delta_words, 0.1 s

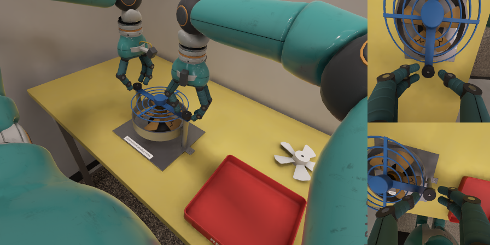R 30 340 414, 0 100 0, 92 0 -39, 36, tips 0 -27 146, 12 26 146, -12 26 146. L -123 340 539, 1 100 0, -63 1 -78, 36, tips 0 27 145, 12 -26 147, -12 -26 147. Base. Camera 488, 4 68 73, 100 -7 0

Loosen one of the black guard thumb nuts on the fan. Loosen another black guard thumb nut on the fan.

R down 6 tipaway 1 cw 1 open 1t500500500i500500500m500500500 L down 7 tipaway 0 open 1t500500500i500500500m500500500 B500500500
